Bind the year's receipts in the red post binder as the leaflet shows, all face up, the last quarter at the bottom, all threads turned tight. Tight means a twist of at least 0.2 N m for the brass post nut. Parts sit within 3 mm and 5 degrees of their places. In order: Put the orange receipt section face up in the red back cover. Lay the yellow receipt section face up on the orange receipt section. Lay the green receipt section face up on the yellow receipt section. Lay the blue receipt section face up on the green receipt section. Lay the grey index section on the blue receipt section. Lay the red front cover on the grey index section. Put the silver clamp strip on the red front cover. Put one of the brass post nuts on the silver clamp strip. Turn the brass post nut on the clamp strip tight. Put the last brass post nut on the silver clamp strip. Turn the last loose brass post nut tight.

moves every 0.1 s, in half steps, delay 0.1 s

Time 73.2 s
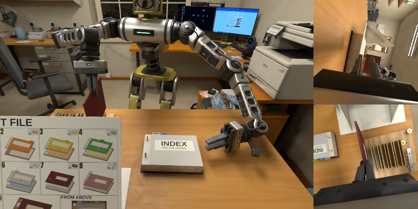C534 R437579390501593464400500496004e387545459 L545616356405512470487401500034e587574435

R503390500 L498434506509506502500
R511392499497496503500 L484414510519510505500
R532404496494480511500 L461404512535518508500
R553420492492464516500 L442408514548524508500
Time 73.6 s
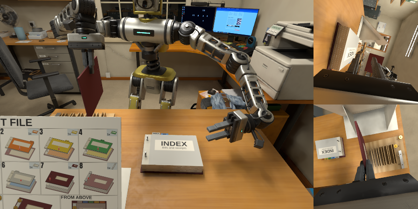C534 R440557389500593463401496490004e392533456 L541599358403512479491401487034e592565436

R576450487488452524500 L432410513555528506500
R590476486486446530500 L430410515557528503500
R595492488486442533500 L431410518557528500500
R594494487486442535500 L432412516555528499500
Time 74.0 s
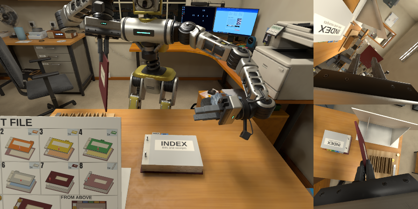C534 R458550387498589454415474455004e404526451 L526580361401512504487414451034e588559429

R594494487486442535500 L435416516554526495500
R594494487488444537500 L440422513549524491500
R587494489488450537500 L454438511538520492500
R579494490490456534500 L468456507525514495500
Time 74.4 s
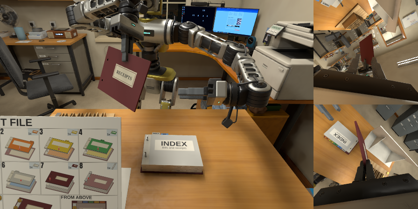C534 R478549385495583444449450430004e419521448 L514564363404511526473436428034e578554421

R559496492492466525500 L485480503515508497500
R539498494494478516500 L494494501506502499500
R518500497498490509500
hold
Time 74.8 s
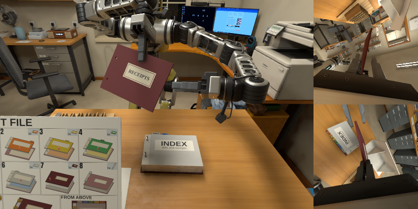C534 R487549383494580440470442425004e427520447 L512561364405511529470442425034e576553419

hold
hold
hold
hold
L489502504
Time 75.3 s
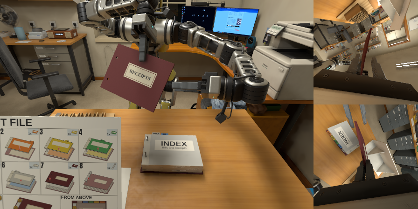C534 R487548383494580440470442425004e427520447 L512561364405511529470441425034e576553419

L475504508
L461504512e503496500
L454506514
L450506516
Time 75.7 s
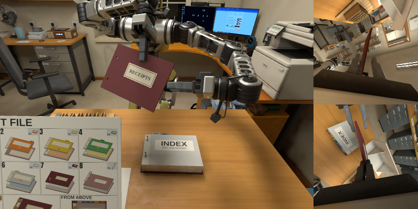C534 R487548383494580440470442425004e427520447 L506562366405511529470441425034e576553419

L452508517
L460506514500502500500
L470504509500502500466
L483502504
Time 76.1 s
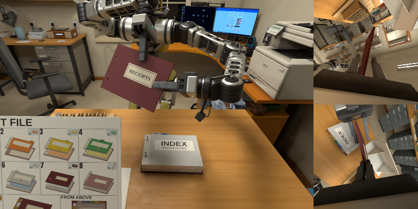C534 R487548383494580440470442425004e427520447 L496563369405511530470441425034e575554419

hold
hold
R500498500500498500516 L500500500
hold
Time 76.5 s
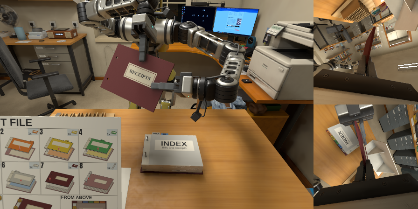C534 R487548383494580440470442425007e427520447 L495563369405511530470441425004e575554419

hold
hold
hold
R501490508
R502478517
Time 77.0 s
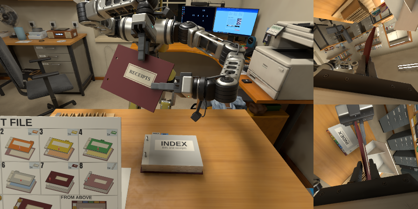C534 R487548384495580440470442424020e426519447 L495563369405511530469441425004e575554419

R503460531
R504448539 L500500500499498502500
R505442544 L511512496492494504500
R504444542 L526526490482490506500
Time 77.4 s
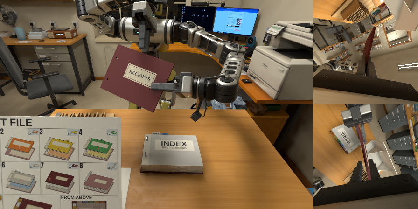C534 R488537392495580440470441424020e426513450 L496564369405511528471439426004e576554420

R504456532 L545544483468482510500
R504470524 L558562478454476511500
R503486513 L569574474445470509500
L575578472440468507500
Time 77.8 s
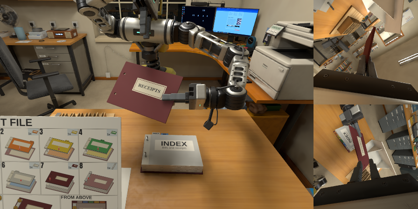C534 R488530397495580440471442424020e426509452 L507577364401511508486417445004e585559427

L578578471438468503500
L575580472439468499500
R500500500 L569578474446470497500
L560574477453474494500
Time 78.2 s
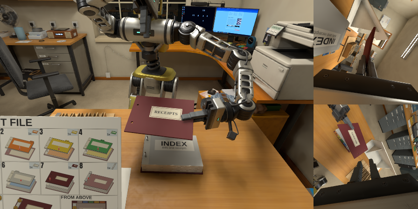C534 R488530397495580440470442424020e426509452 L523594359402509480494402484004e592565436

L541568485467482496500
L525564492480490496500
L511556496
L503546500
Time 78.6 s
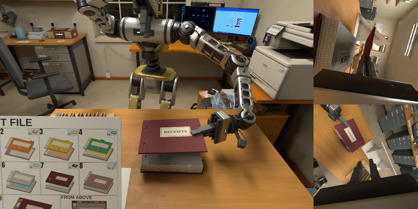C534 R488530397495580440470442424020e426509452 L530608356405509470491400500004e590572438

L499526502500500500500
hold
L500498500
hold
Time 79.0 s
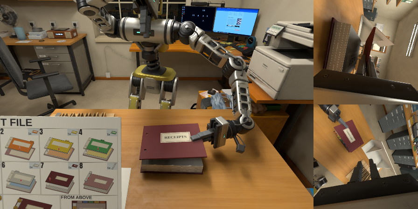C534 R488530397495580440470442424020e426509452 L530611356405509470491400500004e589574437

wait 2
L500500500500500503500
L500504500
L500508500
L500508500
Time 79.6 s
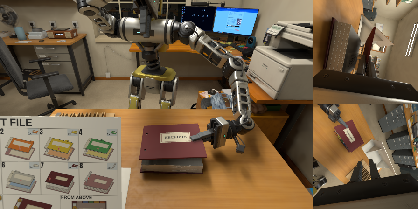C534 R488530397495580440470442424020e426509452 L530612356405508470491400500004e588574437

L500510500
L500512500
L500512500
L500510500499498502500
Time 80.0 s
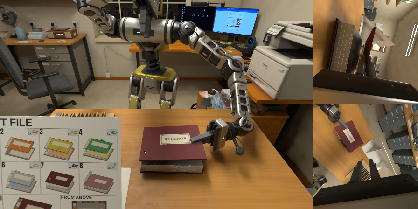C534 R488530397495580440470442424020e426509452 L530614356405508470491400500004e587576436

hold
hold
L500498500
Le499494494
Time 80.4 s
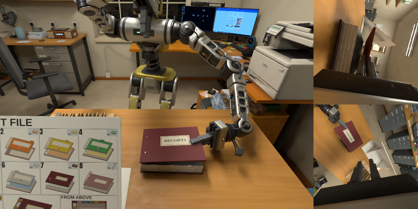C534 R488530397495580440470442424020e426509452 L530615356405508469492400500004e587576437

hold
hold
hold
L500504500500500497500
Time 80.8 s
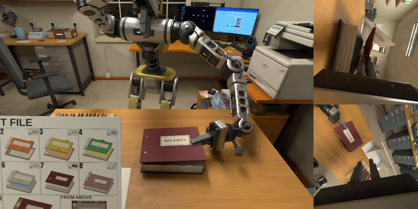C534 R488530397495580440470442424020e426509452 L530615356405508469492400501004e587575436

L500506500499500494514
L500504500
L500504500500500497500
hold
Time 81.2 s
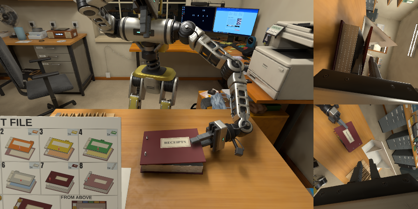C534 R488530397495580440470442424020e426509452 L530616356405510469489401501018e587575436

L502500501
L516498500
L534498500
L551500498
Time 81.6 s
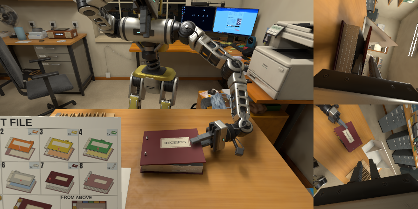C534 R488530397495580440470442424020e426509452 L532616356405511469488401501018e587575436

L558498499
L555488499
L547474500
L528442500
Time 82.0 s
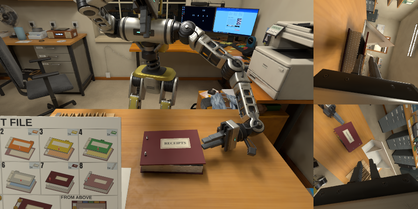C534 R488530397495580440470442424020e426509452 L544614356405511469488401501018e588573436

L508410499
L500396500
L499402502
L500422500
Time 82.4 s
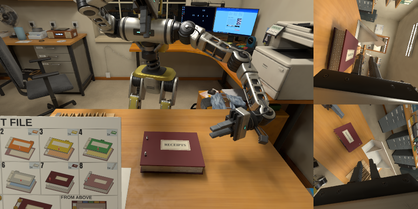C534 R488530397495580440470442424020e426509452 L546596356406511469488401501018e597563441

L500446500
L500472500
hold
hold
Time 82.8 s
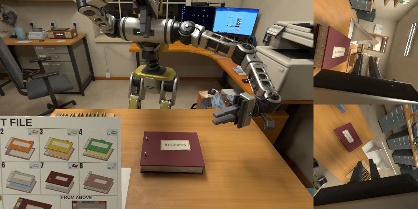C534 R488530397495580440470442424020e426509452 L546586356406511469488401501018e599559442

hold
hold
B500500503
B500500510
B500500521
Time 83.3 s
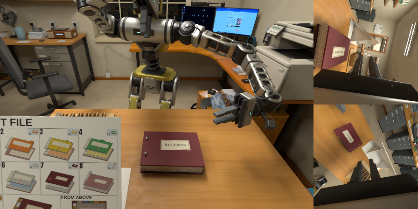C534 R490530397495580440471442424020e427509451 L547586357406511468488401501018e600559444

L503500500 B500500533
R503500500 L504500501 B500500544
B500500554
B500500562
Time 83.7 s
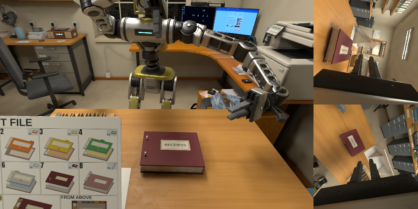C534 R504530398503580440481442421020e435509444 L567586366410511457488401499018e607559458

R502500501 L502500501 B500500569
B500500574
B500500577
B500500579
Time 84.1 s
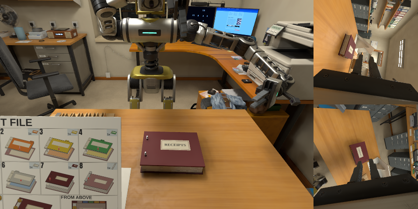C534 R528530404515580442498442419020e451509434 L597586386422511439489401497018e616559485

B500500579
B500500578
B500500575
B500500569
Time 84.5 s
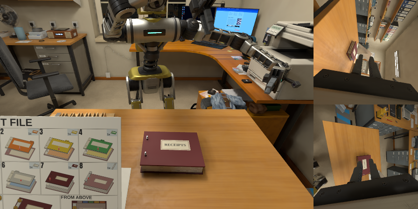C534 R552530416528580447517442421020e471509427 L623586414438511422490401494018e619559515

B500500562
B500500554
L498500499 B500500546
B500500535
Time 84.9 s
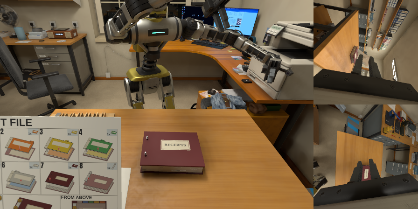C534 R567530428537580453530442425020e485509425 L637586437452511413491401493018e617559536

R498500499 B500500524
L498500496 B500500512
R498500496
hold
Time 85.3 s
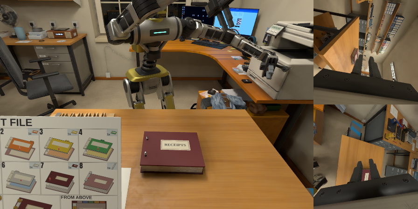C534 R571530431539580454533442426020e489509425 L640586444456511411491401492018e616559542

hold
hold
R497502500500500500510
R481508497504504498500
R463516495510508498500
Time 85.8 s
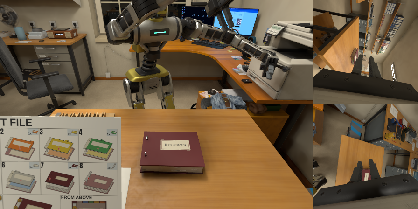C534 R570531431539580454533442426031e487510423 L640586444456511411491401492018e616559541

R437526492517514496500
R414536488521520494500e430516450
R401542485524524494500e413512448
R395546486527526496500e409518453
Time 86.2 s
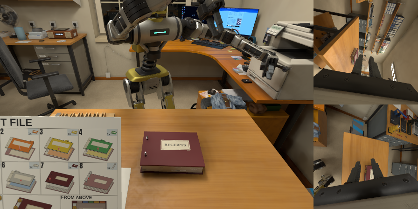C534 R556537428537584460522450416030e474513413 L640586444456511411491401492018e616559542

R394548487527526496500e409534456
R392546489527526496500
R391546487527528499500
R392546486526528500500
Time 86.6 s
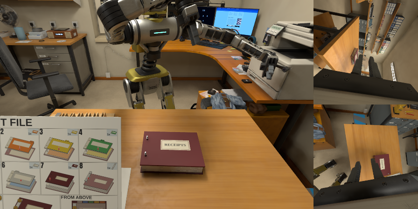C534 R533547425534589470503467406030e454521405 L640586444456511411491401492018e616559542

R392546486524528499500
R392544486524528499500
R391544487524528502500
R391546487524528502500
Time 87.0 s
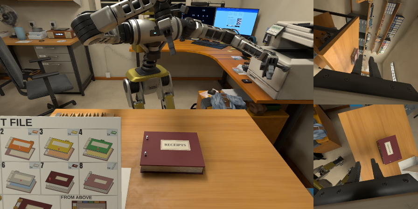C534 R510556422530593480483484403030e430531403 L640586444456511411491401492018e616559542

R392546486524530502500
R394544487523530504500
R394544487522530505500
R394544487523528506500
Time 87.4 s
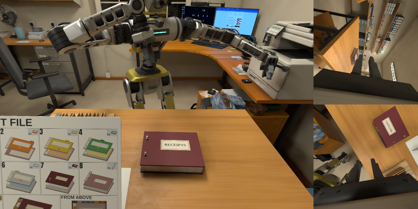C534 R488566419525596490463500407030e405540413 L640586444456511411491401492018e616559542

R392544486523528506500
R394544487520530507500
R392544489519530508500
R392542489521530509500
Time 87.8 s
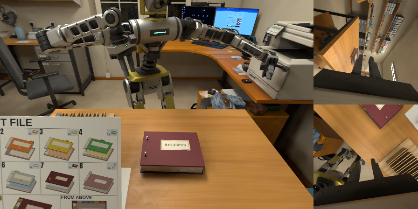C534 R465575416520598501443513419030e385542433 L640586444456511411491401492018e616559542

R392542486521530509500
R393542484518530510500
R394544487517530511500
R394544487518528513500
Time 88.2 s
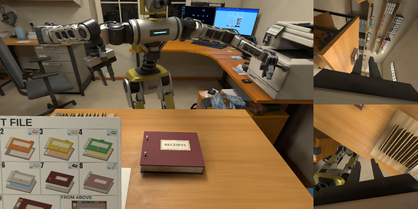C534 R442584413515598512426519436030e376540451 L640586444456511411491401492018e616559542

R394542487517528514500e488496539
R394542487517530514500e493496530
R392542486517530514500
R392542486517528517500
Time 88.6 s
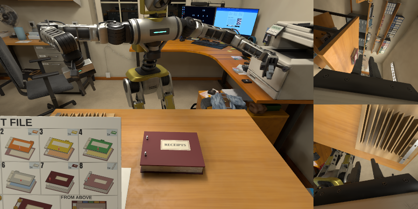C534 R419594410509597522412519456030e374538458 L640586444456511411491401492018e616560542

R395542486514528517500
R394542487514528517500
R394542487514528517500
R395544486515528520500
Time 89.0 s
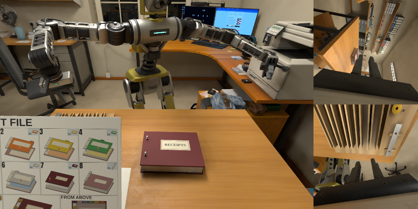C534 R396603407504595532403512478030e374537456 L640586444456511411491401492018e616559542

R405550486513524519500
R421554489510520516500
R452552492505512509500
R482546493
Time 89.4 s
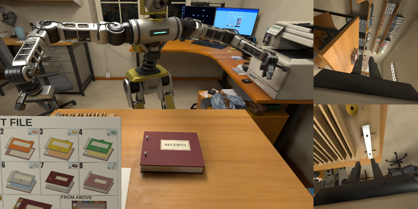C534 R377613404499591541400501495030e376539449 L640586444456511411491401492018e616559542

R498528496499500502500
hold
hold
hold
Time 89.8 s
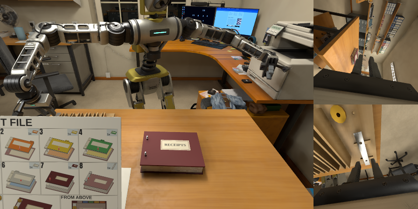C534 R376618404498591541400500496030e377540448 L640586444456511411491401492018e616559542

R500500500500500500500
hold
R502500501
hold
R501502498
R501512498
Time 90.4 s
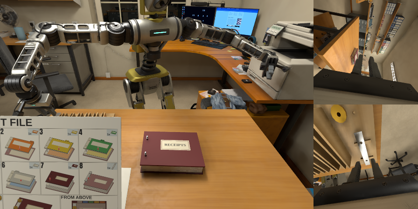C534 R376618404498591540400500496030e377540448 L640586444456511411491401492018e616559542

R500522500
R500530500
R500534500
R501534498
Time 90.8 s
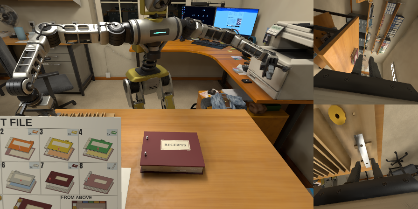C534 R376623404498591541400500496030e378541445 L640586444456511411491401492018e616559542

R503528500
R500516500
R500506500500500500469
hold
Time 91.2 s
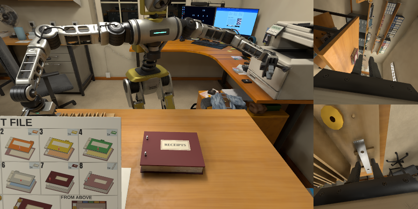C534 R376628403498591541400500496030e378542444 L640586444456511411491401492018e616559542

hold
hold
R500496500
R500482500
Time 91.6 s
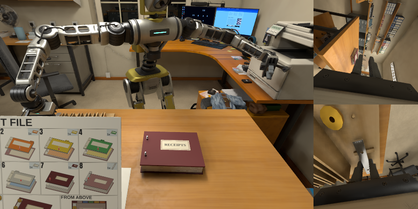C534 R376628404498591541400500496019e378542444 L640586444456511411491401492018e616559542

R501462498
R505434497498498499500e488490527
R515414494498490496500e489490532
R541416485492470488500e491490526
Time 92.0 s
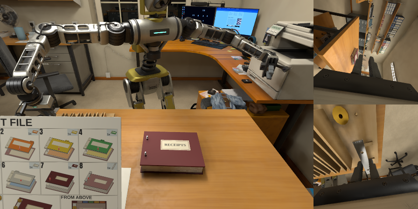C534 R378615403498592539400501493019e376540449 L640586444456511411491401492018e616559542

R567430472487450481500e497494510
R585442464485436477500e501502496
R593452460482430477500e503506490
R597460458481428479500e507510480
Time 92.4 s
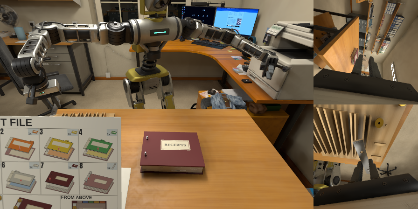C534 R395602396498596528414512451019e376540449 L640586444456511411491401492018e616559542

R600470458480424481500
R604482456480422483500
R604494456480420486500
R604504456479418491500
